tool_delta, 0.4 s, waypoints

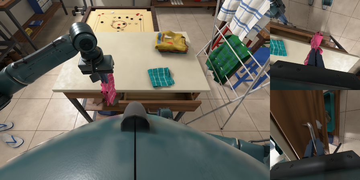R 137 656 301, -10 69 72, 0 72 -69, 10. L -127 404 332, 7 99 9, -100 7 0, 3. Base. Head 0 55. Camera 1352, 0 82 57, 100 0 0

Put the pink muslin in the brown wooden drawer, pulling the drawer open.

R495545453480499503490 L501500500500500500503 B500500500
